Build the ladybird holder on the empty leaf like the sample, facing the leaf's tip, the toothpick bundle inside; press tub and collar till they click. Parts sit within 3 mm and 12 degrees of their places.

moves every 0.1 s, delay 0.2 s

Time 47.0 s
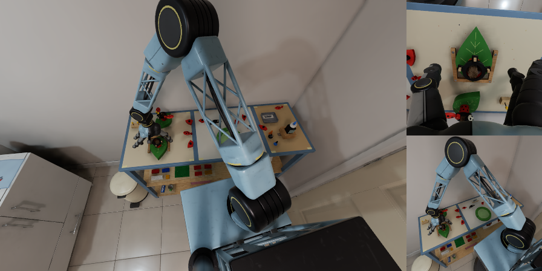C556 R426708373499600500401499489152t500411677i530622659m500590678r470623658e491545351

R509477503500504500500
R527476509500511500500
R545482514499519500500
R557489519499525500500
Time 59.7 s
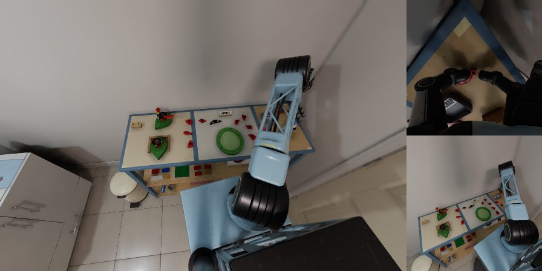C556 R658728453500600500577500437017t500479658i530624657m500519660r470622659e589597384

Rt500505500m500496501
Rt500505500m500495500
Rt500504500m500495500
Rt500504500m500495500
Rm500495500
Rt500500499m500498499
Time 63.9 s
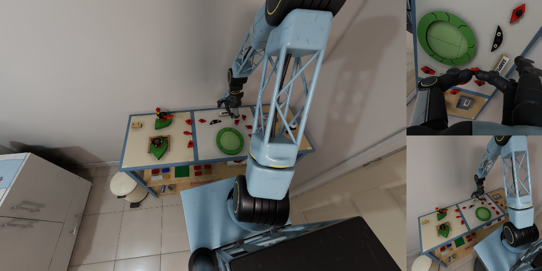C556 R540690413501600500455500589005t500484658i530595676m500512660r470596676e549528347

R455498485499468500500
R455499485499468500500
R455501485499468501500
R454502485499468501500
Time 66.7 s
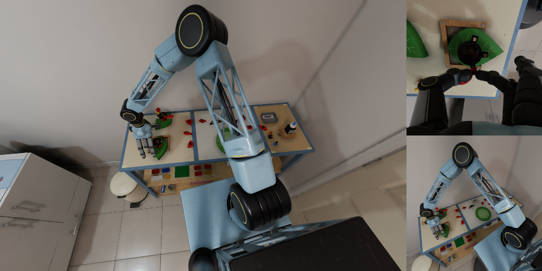C556 R418706371502600500511500401005t500484658i530595676m500512660r470596676e500556366

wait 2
R500501500
R499503501
R499504501
R500505501501500501500
R501505500
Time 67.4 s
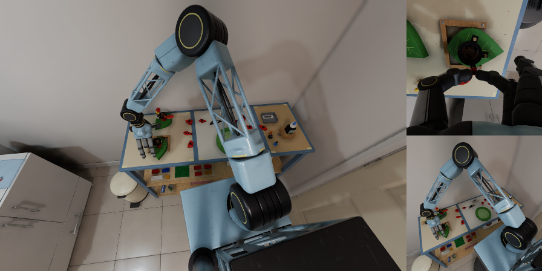C556 R418706372502600500511500401005t500484658i530595676m500512660r470596676e500556366

R501505500500500500500
R500505500
R500505500
R500504500
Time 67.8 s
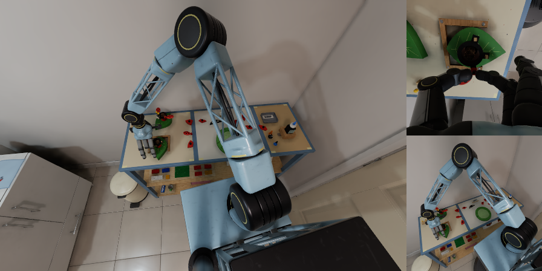C556 R418708372501600501511501401005t500484658i530595676m500512660r470596676e499557366

hold
R500500500
hold
hold
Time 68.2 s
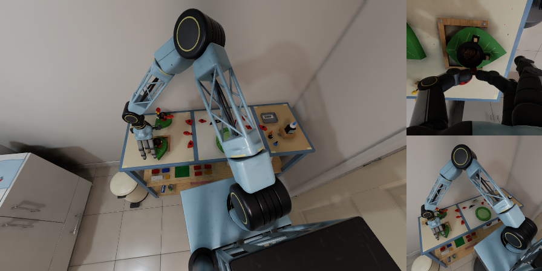C556 R418710372502600500511500401005t500484658i530595676m500512660r470596676e498558367

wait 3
Rt500505497m500493497r500499500
R500499500t500502499m500497499
Rt500499500m500501500r500501500
Rr500501500
Rt500498500
Rt500497500i500507497m500504500r500506497
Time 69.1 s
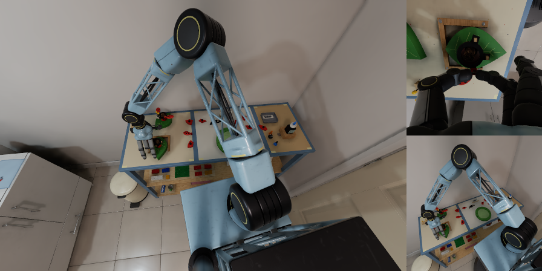C556 R418709372502600500511500401006t500484658i530595676m500513661r470595676e498558367

Rt500495500i500517491m500506500r500516491
Rt500496500i500517490r500521487
Rt500498500i500513491r500519487
R501494501500501500500i500506495r500512490
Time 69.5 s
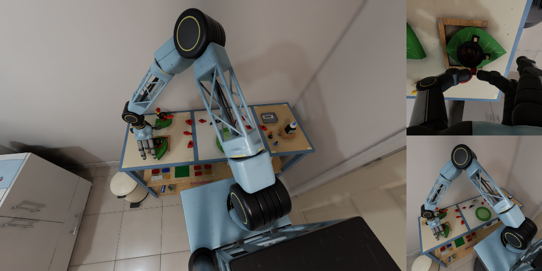C556 R418709372502600500511500401011t500481658i530602673m500516660r470602673e498558367

R503481502500502500500i500515488r500509493
R514472507500507501500i500516487r500506495
R533475518499517501500i500513489
R548484527499525502500i500505496
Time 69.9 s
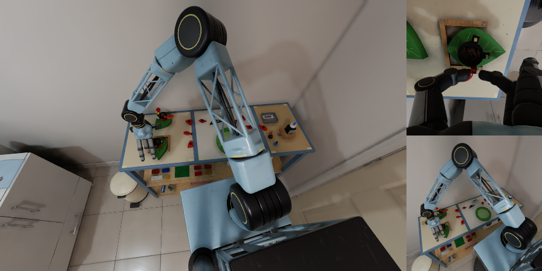C556 R419706372502600500509500400017t500479658i530612667m500519660r470621660e500556365

R556494531498530503500i500503497r500502498
R557503531497533502500
R556510531497533502500i500501499
R555517530497533502500
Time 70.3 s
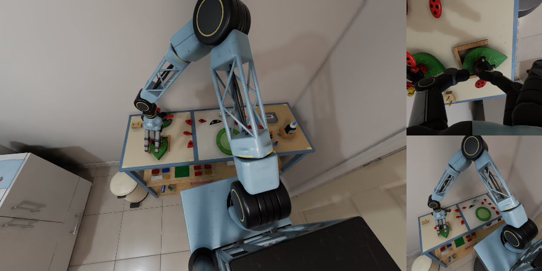C556 R436699382498600499477499403017t500479658i530623658m500519660r470623659e515546363

R554522529497533502500
R552525528497531501500
R548528526497527501500
R539526521498520501500
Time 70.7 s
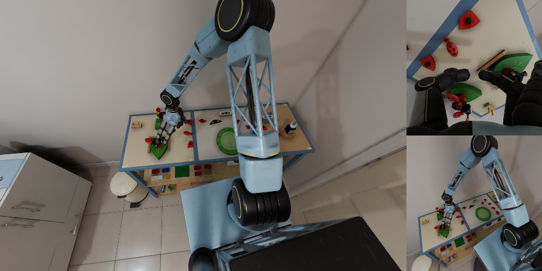C556 R459705395494600497433493426017t500479658i530625657m500519660r470623659e527545365

R525523514499510500500
R512516507500503500500
R504508503
hold
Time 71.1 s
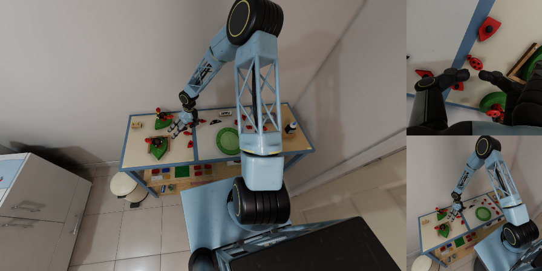C556 R475716403491599495415490449017t500479658i530624657m500519660r470623659e535551371

hold
hold
hold
hold
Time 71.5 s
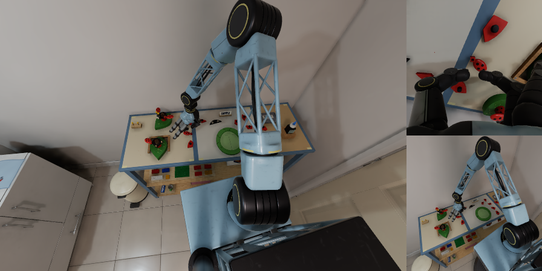C556 R477718404491599495414490449017t500479658i530624657m500519660r470623659e535553372

hold
R502506495
R505512492
R505517492
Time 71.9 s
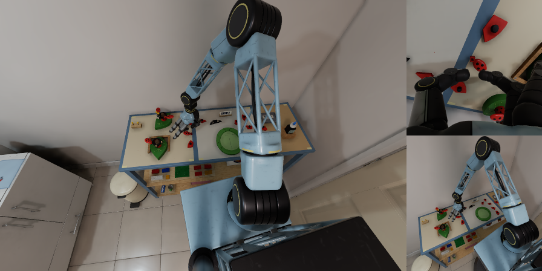C556 R477718404491599495414490449017t500479658i530624657m500519660r470623659e535553372

R503519495
R501517497
R501513499
R501506500
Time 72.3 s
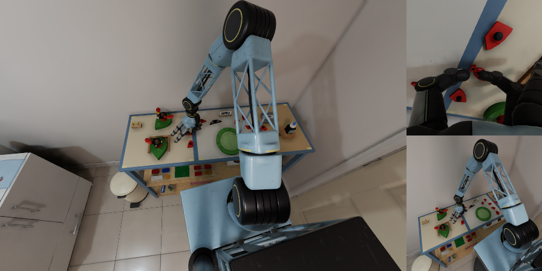C556 R478726401491599495414490449017t500479658i530624657m500519660r470623659e533555374

hold
hold
R500500499t500502500m500498500r500502498
Rt500505500m500494500
hold
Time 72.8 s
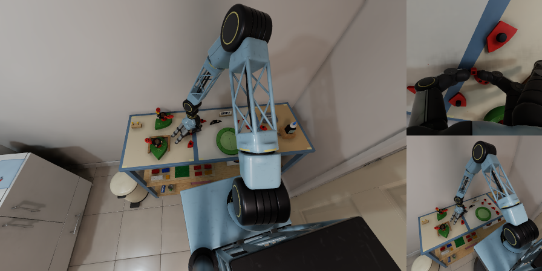C556 R478728401491599495414490449017t500479658i530624657m500519660r470623659e531558375

Rt500505500m500494500
Rt500504500m500494500
Rt500504500m500494500
Rt500500499m500497498
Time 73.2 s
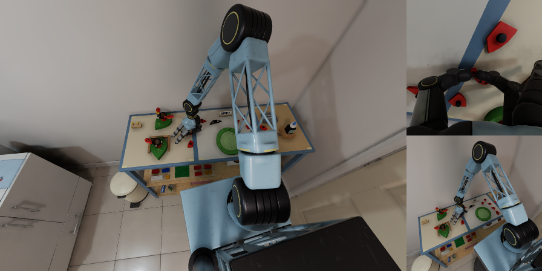C556 R478728401491599495414490449006t500484658i530624657m500513661r470622659e531558375

Rt500502497i500497503m500495496r500501499
R500501500t500503496i500493506m500492494r500496503
Rt500504497i500493506r500492506
Rt500506497i500492506m500492496r500492506
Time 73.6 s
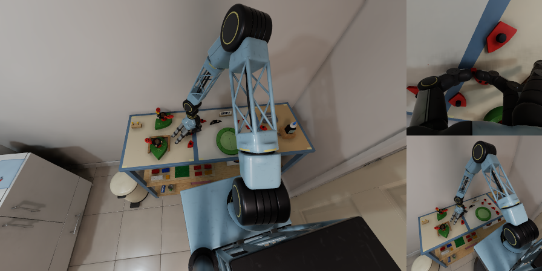C556 R478728401491599495414490449005t500483658i530623658m500512661r470621660e531558375

Ri500492506r500495504
Ri500492506r500498501
Ri500492505
Rt500505497i500492505m500491495
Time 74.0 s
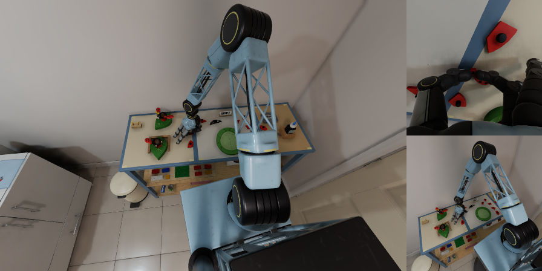C556 R478728401491599495414490449005t500483658i530614666m500512661r470608670e531558375

R499498500i500493504r500502498
R497488498499502500500i500492504
R493478496499506500500
R486475491500517500500i500494503
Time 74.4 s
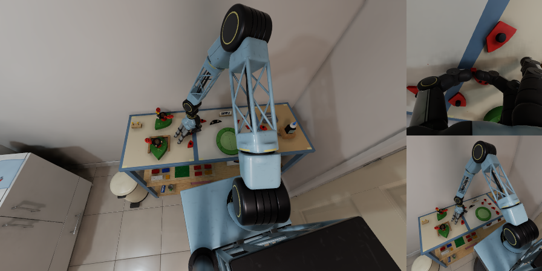C556 R478728401491599495414490449005t500483658i530605672m500512661r470603674e531557375

R479480487500527500500i500494503
R476484486500532500500
R477487486499532500500
R479488486499532500500
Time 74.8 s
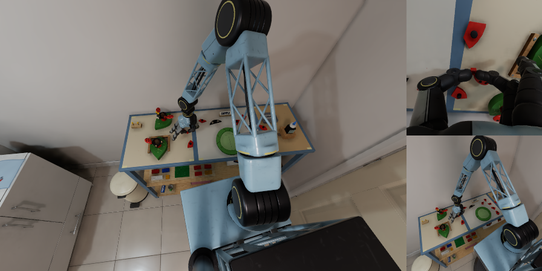C556 R471718397490599497403490476005t500483658i530597675m500512661r470602674e526549369

R478489486499532499500
R478490487499532499500
R479491487500532500500
R480491488500532500500
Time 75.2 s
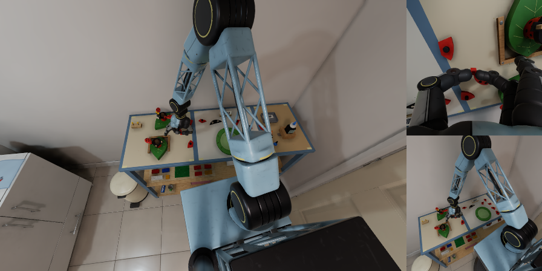C556 R462713391490600501403490524005t500483658i530595676m500512661r470602674e512542359

R479490487500532500500
R478490487499532499500
R478491486499533499500
R477491486500533499500
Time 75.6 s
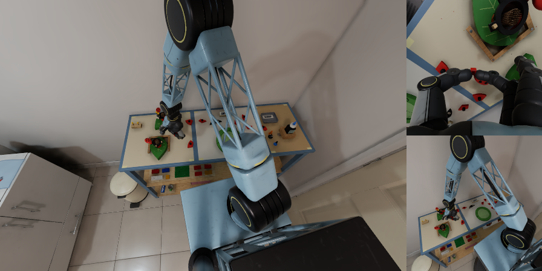C556 R453710386491600505425490566005t500483658i530595676m500512661r470602674e498538347

R476491486500532500500
R474491485500531500500
R474492485499530499500
R477497486500520499500
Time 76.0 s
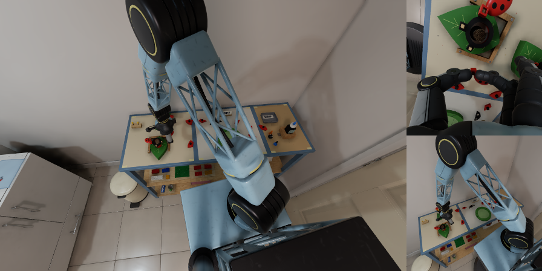C556 R443706380495600507465492593005t500483658i530595676m500512661r470602674e484536334

R483503489500509499500
R492504495
R498501499
hold
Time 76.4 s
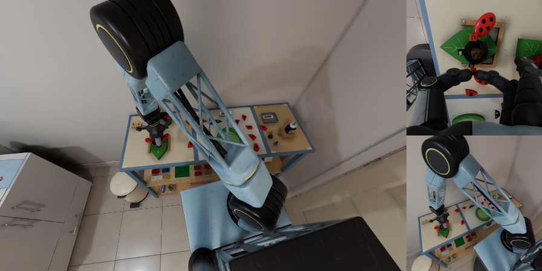C556 R435705375498600507489493599005t500483658i530595676m500512661r470602674e473537323

R500500500500500501500
R500500500
hold
hold
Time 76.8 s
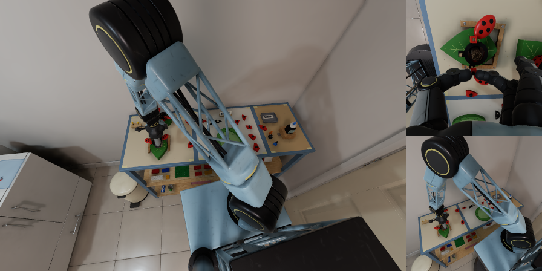C556 R434705374497600507489493599005t500483658i530595676m500512661r470602674e473537323

hold
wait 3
R501501500
R501503499501501499500
R501505498
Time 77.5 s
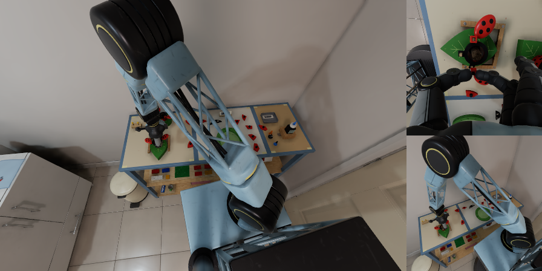C556 R434705374497600507489493599005t500483658i530595676m500512661r470602674e473537323

R500506498
R500506499
R500506500
R500505500
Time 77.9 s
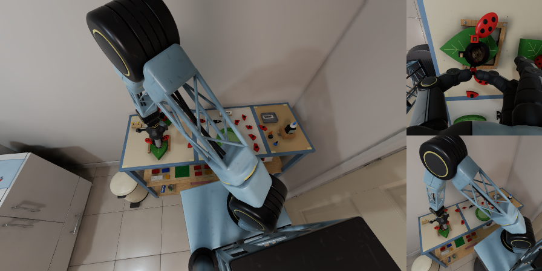C556 R435708374498600508490492599005t500483658i530595676m500512661r470602674e471538323

R500505500
R501504500
hold
hold
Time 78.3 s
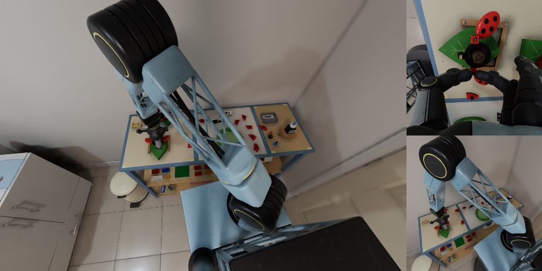C556 R434710374498600508490492599005t500483658i530595676m500512661r470602674e470539324

R500500500
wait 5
Rt500503499m500495498r500503498
Rt500500499m500499500r500501500
Rt500499500m500501500
hold
Rt500498500m500502500
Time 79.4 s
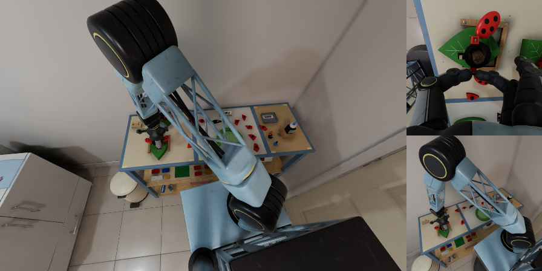C556 R434710374498600508490492599005t500483658i530595676m500512661r470601675e470540324

Rt500498500i500502499m500503500
Rt500495500i500507497m500506500r500505497
Rt500496500i500517491r500513491
Rt500498500i500517490r500515489
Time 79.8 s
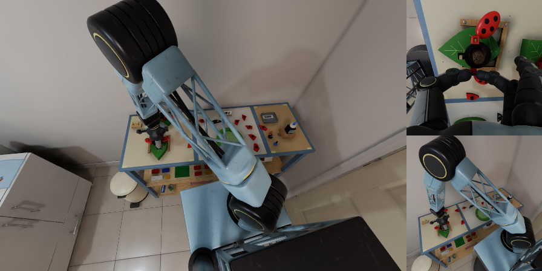C556 R435710374498600508490492599009t500482658i530595676m500514661r470602674e470540324

Ri500515490r500510493
Ri500511491r500511491
Ri500511491r500508493
Rr500506495
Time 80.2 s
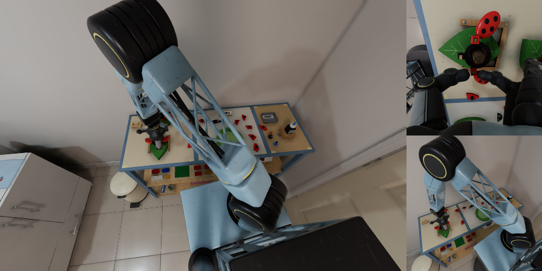C556 R435710374498600508490492599017t500479658i530613667m500519661r470616665e470540324

R501499500i500506495
hold
Rr500504497
R500497500
